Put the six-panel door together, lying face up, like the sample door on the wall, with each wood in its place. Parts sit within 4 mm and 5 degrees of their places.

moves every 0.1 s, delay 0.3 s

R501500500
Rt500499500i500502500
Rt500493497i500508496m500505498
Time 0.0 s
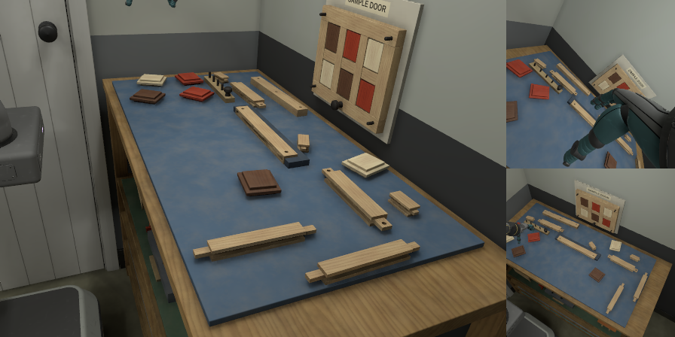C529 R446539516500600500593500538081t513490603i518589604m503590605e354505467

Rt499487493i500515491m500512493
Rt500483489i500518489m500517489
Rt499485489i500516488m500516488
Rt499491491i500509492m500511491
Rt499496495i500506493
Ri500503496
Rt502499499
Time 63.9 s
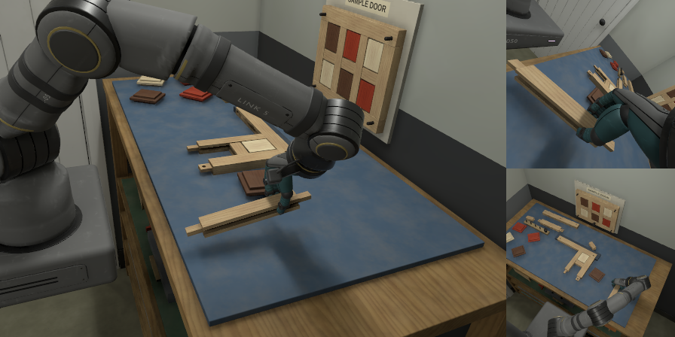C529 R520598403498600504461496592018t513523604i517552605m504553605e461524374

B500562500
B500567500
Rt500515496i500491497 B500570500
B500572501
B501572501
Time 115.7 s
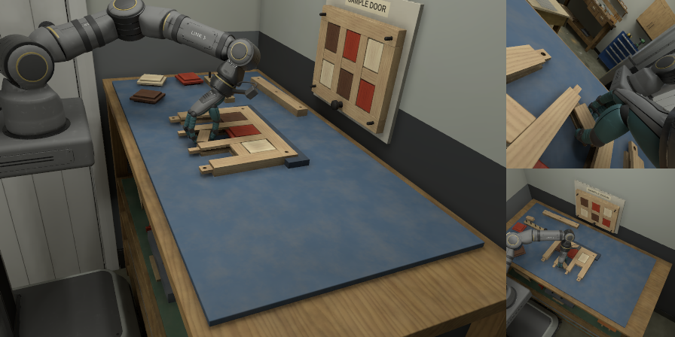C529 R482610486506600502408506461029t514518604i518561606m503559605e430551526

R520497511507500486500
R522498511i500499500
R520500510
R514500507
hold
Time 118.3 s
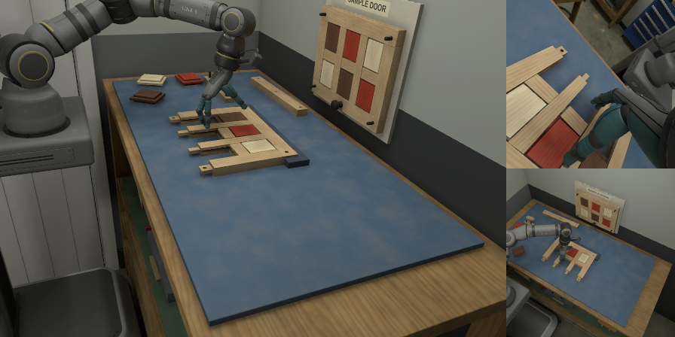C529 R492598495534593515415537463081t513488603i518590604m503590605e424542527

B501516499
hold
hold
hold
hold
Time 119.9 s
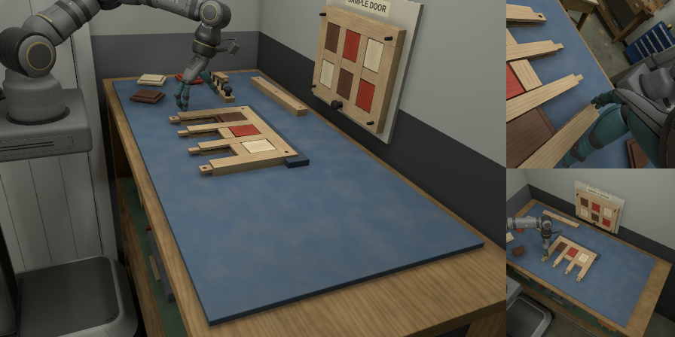C529 R472599521520596520423528442081t513488603i518590604m503590605e407538551

R438505546491467511500
R443505543491469510500
R451505537491473508500
R464507527493480506500
R476508518495487504500
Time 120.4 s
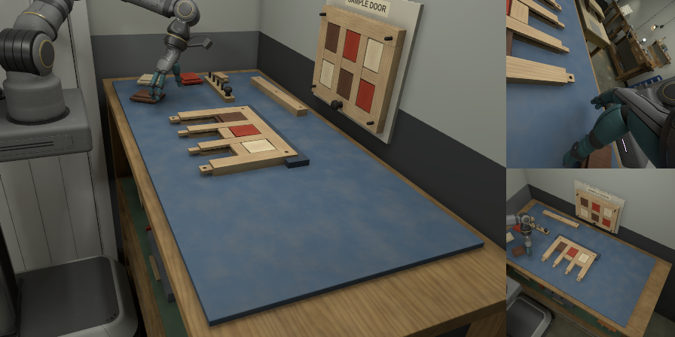C529 R447601540495599513455510411081t513488603i518590604m503590605e382535561

R488507509
hold
hold
hold
hold
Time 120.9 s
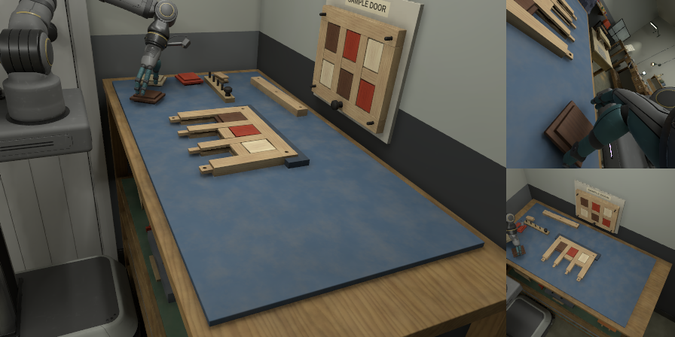C529 R432604552485599501480498402081t513488603i518590604m503590605e368535562

hold
hold
hold
R502500499
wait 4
R500509500t500505502i500495502m500496501
R499517501
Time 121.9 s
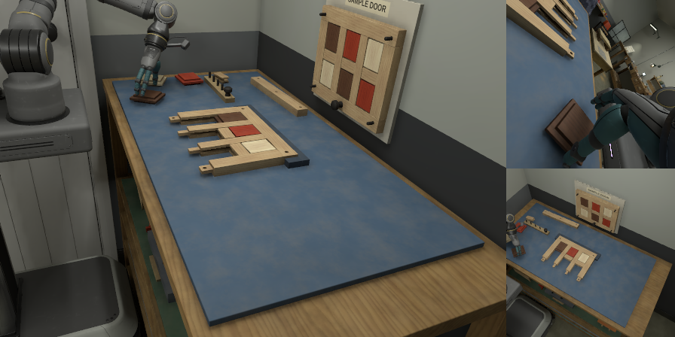C529 R432604552485599501481498402081t513488603i518590604m503590605e369536562

R499521501m500496500
R499518500t500504501i500495501m500495500
R500511499t500506500i500497500m500495500
Ri500497500m500495500
Rt500504500i500497499m500495500
Rt500504500i500496500m500495500
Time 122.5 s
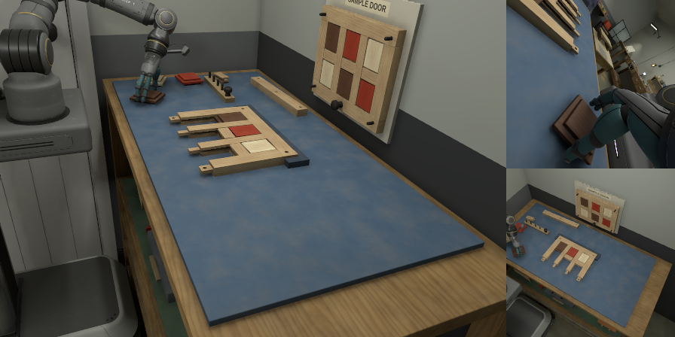C529 R432609552484599501481498402081t513493604i518586605m503586605e369538563

Rt500501500i499500500m501500500
Rt500507501i500499501m500499500
Rt500513501i500495501m500497500
Rt500516501i500491501m500495500
Rm500494500
Ri500491501
R501493500
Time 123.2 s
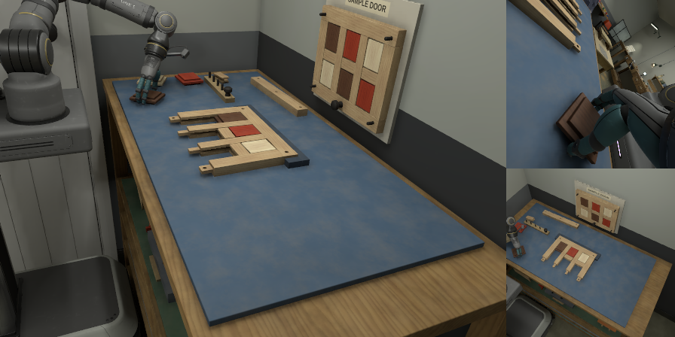C529 R432611552485599501480498402069t513500605i518581606m503581605e369538564

R501482500
R504471494500498500500e497490494
R511465484500496500500e499486491
R522468468500492500500e505486491
R532479452500488500500
R539490439500485500500
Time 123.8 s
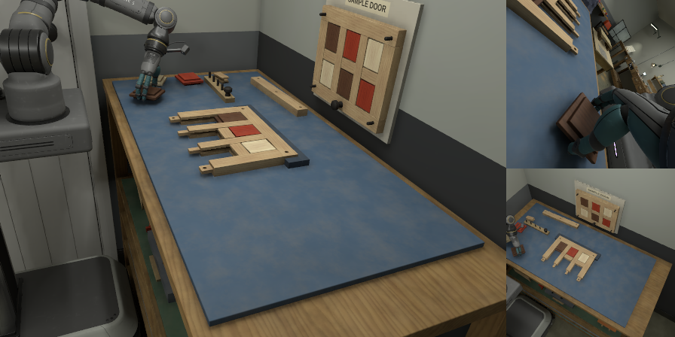C529 R432607552485599501481498402068t513500605i518580606m503581605e369536562

R541496432500484500500
R539499428500483500500
R536500426500482500500
R532500424499481500500
R527500423499481500500
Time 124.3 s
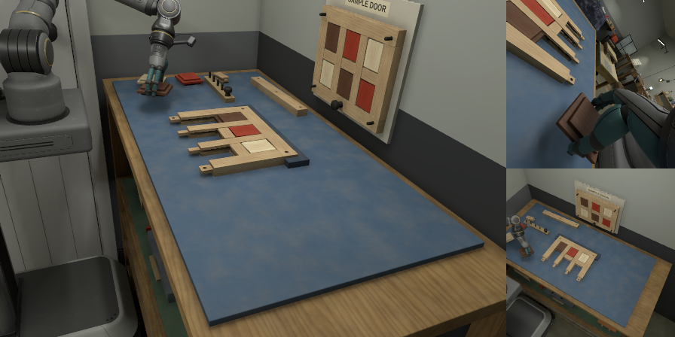C529 R443599534484599500496499400068t513500605i518580606m503581605e373531559

R522500421499481499500
R518500420500482499500
R514504423500483499500
R512510431500484499500
R509518447499487499500
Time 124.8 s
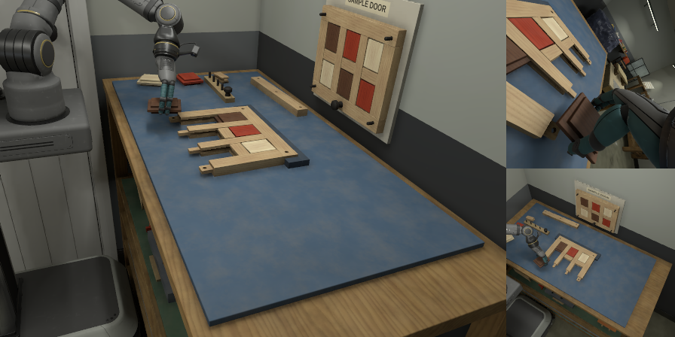C529 R454599504484599496521499402068t513500605i518580606m503581605e383525552

R507525467
R506528484
R505527494
R504520499
R502512500
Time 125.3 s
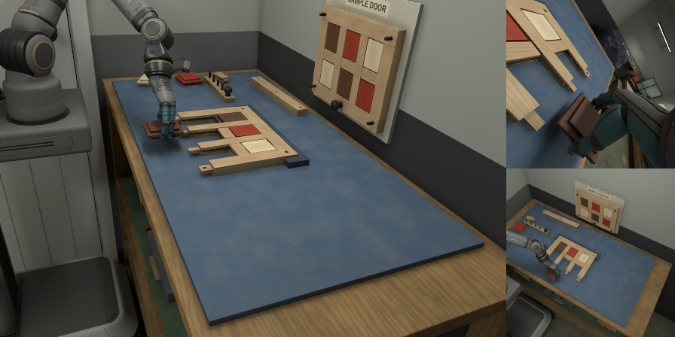C529 R458603478486599493540499408068t513500605i518580606m503581605e393520543

hold
hold
hold
hold
R502500500
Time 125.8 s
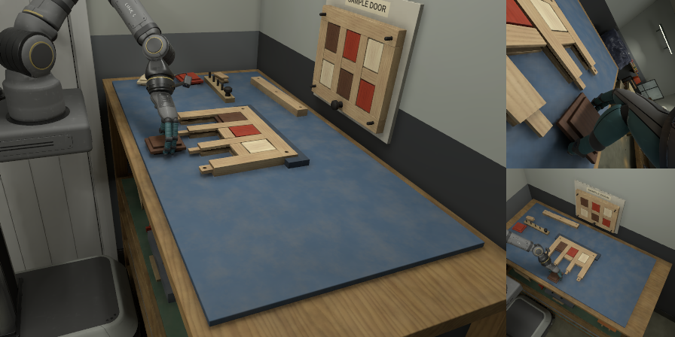C529 R459611477487599492541498409068t513500605i518580606m503581605e399523543

R504500501
R505500502
R506499503
R507499503
R507499503
R507500503
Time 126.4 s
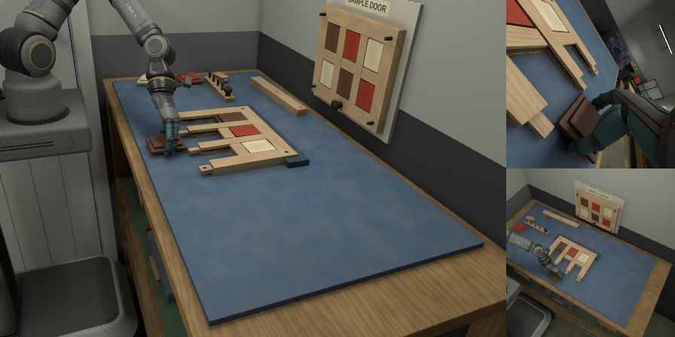C529 R460611477487599492541498409068t513500605i518580606m503581605e399524543

R507500503
R507500503
R507500502
R505500502t502514500
hold
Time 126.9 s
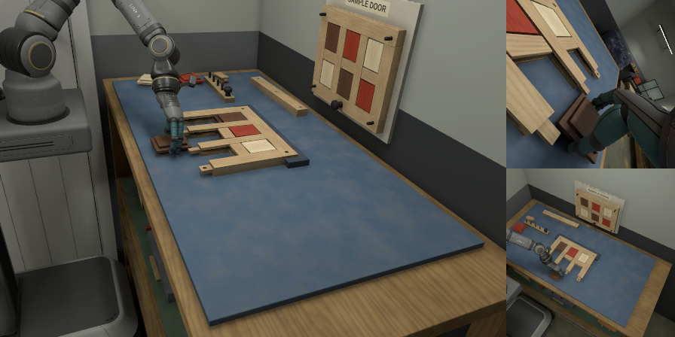C529 R462611479487599492541498409068t513500605i518580606m503581605e400525543

R502499501
hold
hold
hold
R502500500t500511501i499494501m500496500
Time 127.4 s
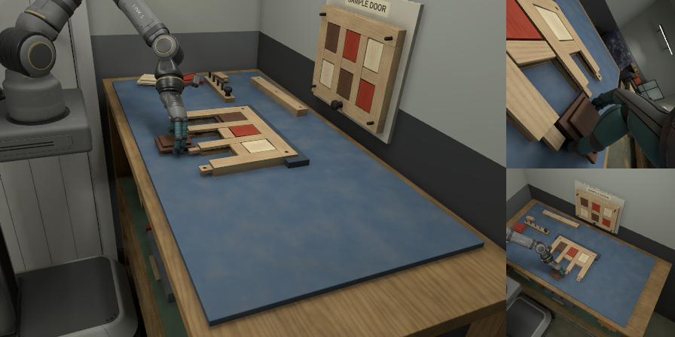C529 R464611479487599492541498409068t514500604i518580606m503581605e401525544

R503500501t500504500i500498500m500499500
R504500501t500499500i500501500m500501500
R502500501t500499500
R496499498499500498500t500498500i500502500m500502500
R488497495498500495500t500498500i500502500m500503500
R478495491495499490500t500493499i500505499m500506500
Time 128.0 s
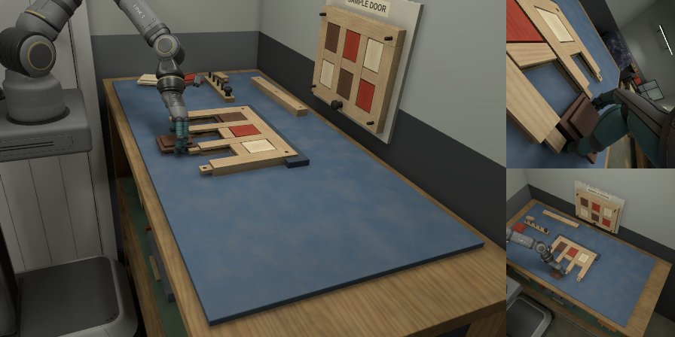C529 R465611480487599492541498409070t514499604i518581605m503581605e402526544

R470494488493499486500i500505499
R465494485491499484500t499495499m500504500
R466494483492499485500t499498500
R478496478494499489500
R492497473
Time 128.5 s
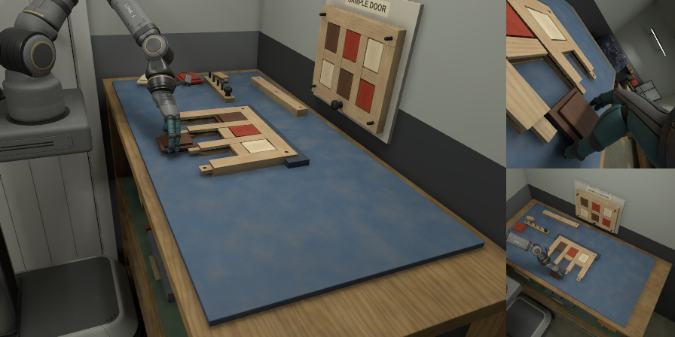C529 R460610478495599487541491409081t514493604i518586605m503587605e396525547

R507499471
R515500472
R519500480
R521500489
R523500499
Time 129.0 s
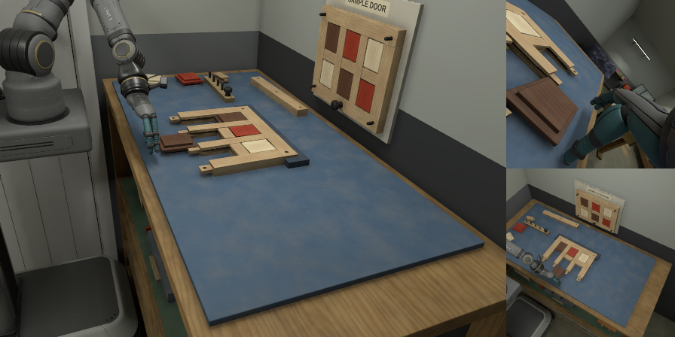C529 R452608469509597480540478411081t513490604i518588604m503588605e392526550

R526500507
R530500513
R533500515
R534500516
R533500516
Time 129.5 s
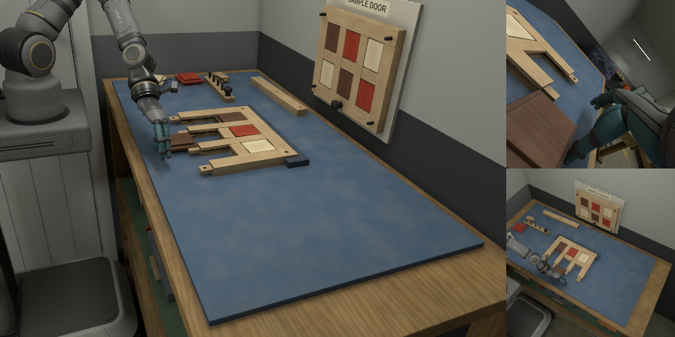C529 R461609464509597480540478411081t513491604i518588604m503588605e400527546

R528500514
R523500511
R515499506
R508500503
hold
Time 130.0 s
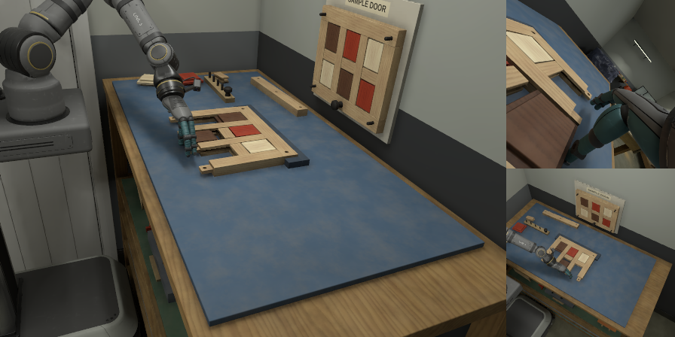C529 R472609470509597479540478411081t513491604i518588604m503588605e405532548

hold
hold
R497490498t500505501i500497501m500494500
R493479498t500511501i500491501m500489500
R494465505500497500500i500489501m500488500
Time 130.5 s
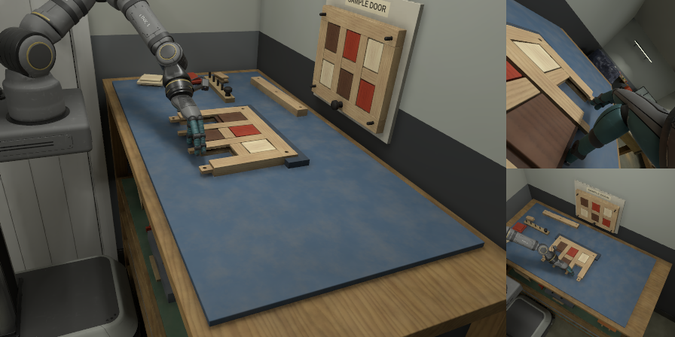C529 R477609472509597479540478411081t512490604i518588604m503588605e406533548

R498459519501493501500t500511500i500488500m500488500
R504468541502485501500t500510500i500490500m500489500
R508482561502478502500t500509500i500491500m500495500
R510494575502472502500t500504500i500496500m500495500
R511499582502470502500t500500499i500501500m500499500
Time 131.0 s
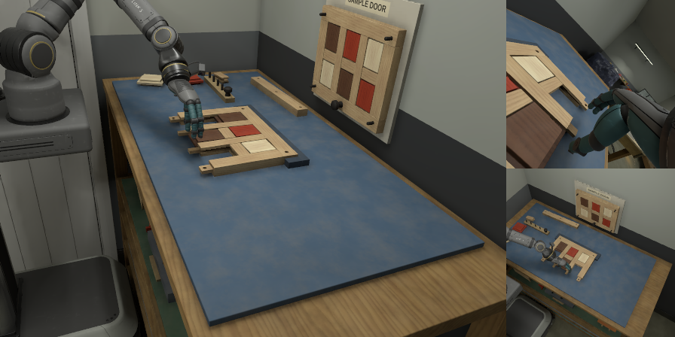C529 R476598475510598480544478413059t512503605i518575606m503574605e400528547

R511501584502469502500t500504500i500498500m500497500
R510501584503469503500t500501500i500498500m500499500
R509501584503469503500t500503500m500498500
R507501585502468503500t501500500m500500499
R505501585502468503500t501500500m500500499
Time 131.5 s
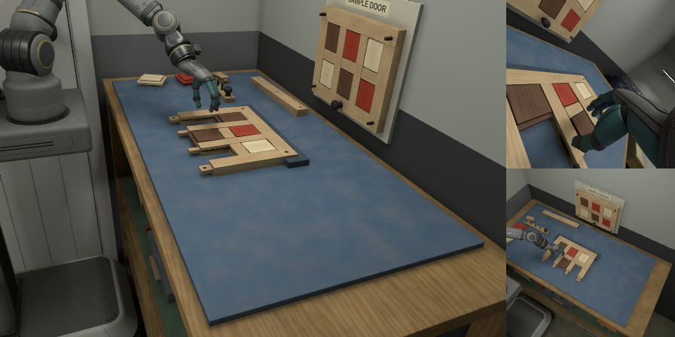C529 R481596505513598487573481435046t513510604i518569606m503568605e387522547

R504501585502468503500t500499500m500501500
R503501584502468503500
R501501584501468503500
R499501585501468503500
R498501585501468503500
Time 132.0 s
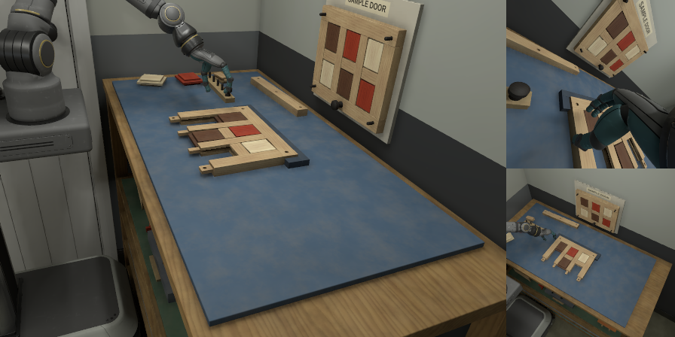C529 R484596539513599496595487472045t513511605i518568606m503568605e383518543

R496501585501468503500
R495501585500468503500
R494501585500468504500
R493502583500468504500
R493505575500471503500
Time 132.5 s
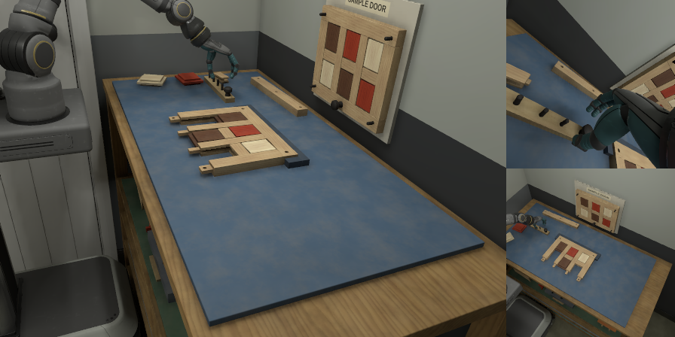C529 R485597573509600501598491515045t513510604i518568606m503568605e389517540

R494510564500475503500
R496516544500482502500
R498520525
R500516510
hold
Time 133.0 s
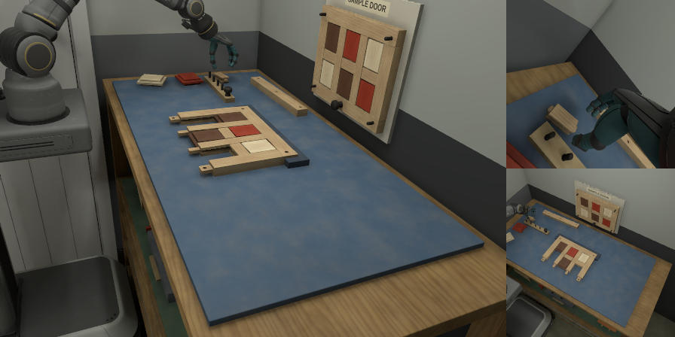C529 R483599604504600502585495553045t513510604i518568606m503568605e400524542

hold
hold
hold
R502506501497500505500
R504511502494501509500
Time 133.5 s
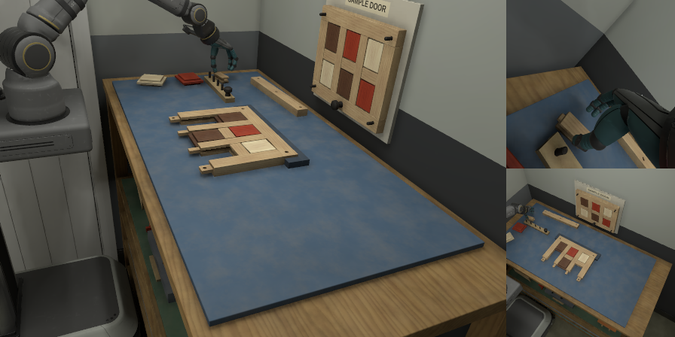C529 R482604608504600502582496558045t513510604i518568606m503568605e404528544

R505514502492501512500
R503514501492501511500
R502511500494500508500
R501507500497500504500
R503504501
R505501502
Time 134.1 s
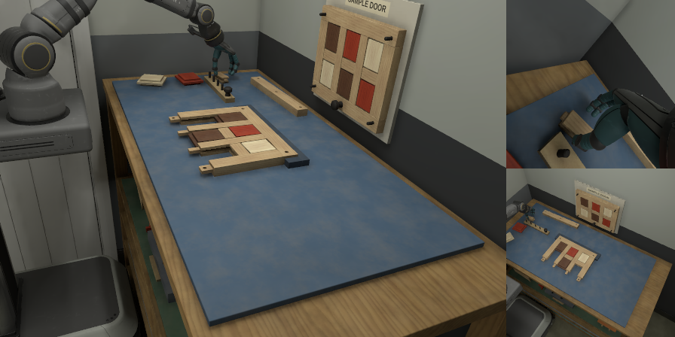C529 R483607609493600496582508557045t513510604i518568606m503568605e409534547

R506500503501500499500
R507499504
R507499504502500498500
R506499503502500497500
R503499501503500495500
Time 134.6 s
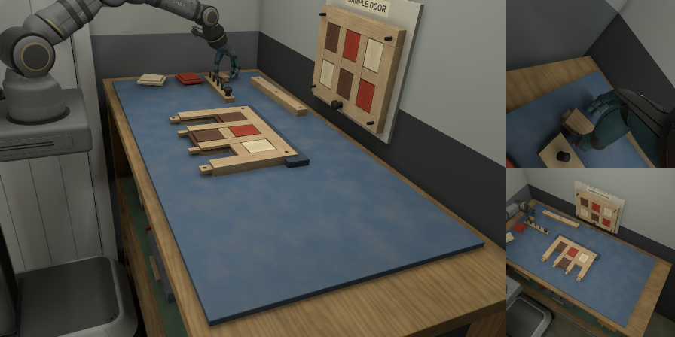C529 R484609610489599493582513556045t513510604i518568606m503568605e411538548

R499500499504500494500
R495503497506500492500
R493506495507500490500
R494505496506500492500
R496503497
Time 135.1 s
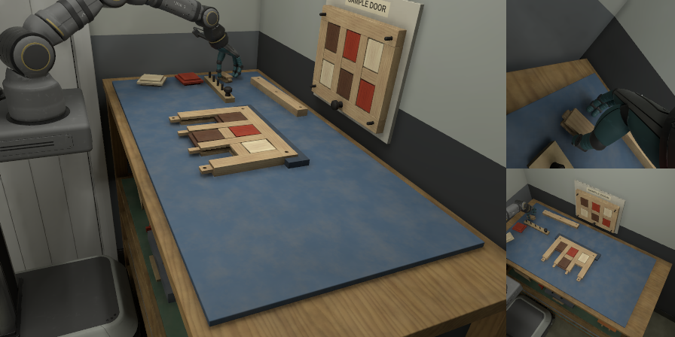C529 R486609611494600496582507557045t513510604i518568606m503568605e411538548

hold
hold
hold
hold
hold
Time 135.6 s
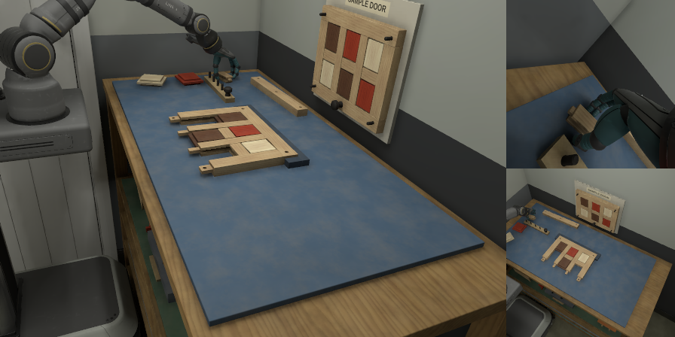C529 R484611610503600502582496557045t513510604i518568606m503568605e407533547

hold
R500499499
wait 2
R500499499500499500500t500503500i500497500m500497500
R501499499500498500500t500505500i500495500m500495500
Rt500505500i500495500m500495500
Rt500505500i500494500m500495500
Rt500504500i500494500m500495500
Rt500504500i500494500m500495500
Rt500504500i500494500m500495500
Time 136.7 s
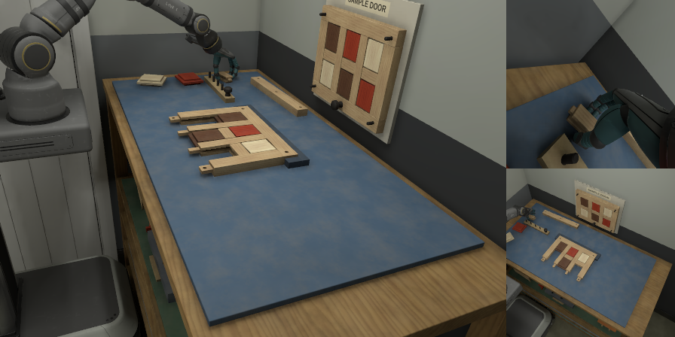C529 R484611610503600502581496558038t513514605i518564606m503564605e408533546

Rt500504500i500493500m500495500
Rt500504500i500493500m500495500
Rt500505500i500497500m500495500
Rt499500500i500499499m500495500
Rm500495500
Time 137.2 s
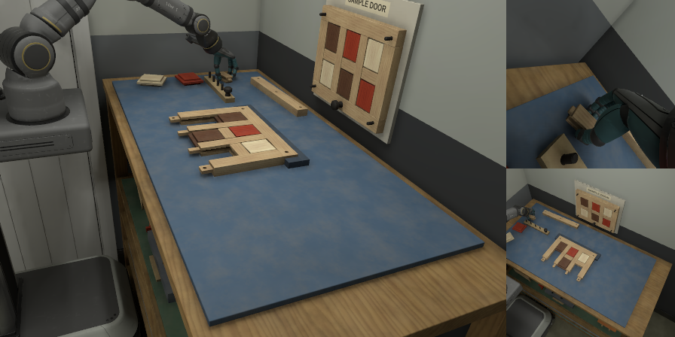C529 R484611610503600502581496558023t513520605i518554606m503556605e408533546

Rt500506498i499493498m500499499
Rt501510498i499492499
hold
Rt501510498i500493498m500498499
Rt501511497i500492497
Rt501512497i500491497m500497499
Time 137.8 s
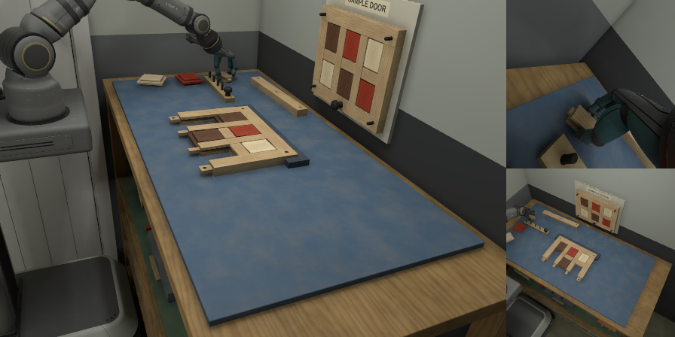C529 R484611610503600502581496558020t513520605i518552605m503553605e408533546

hold
Rt501514497i499490497
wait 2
R500487499
R500475499
R499461494501504500500
R497457487500511500500
R494466473500523500500
R491479461500534500500
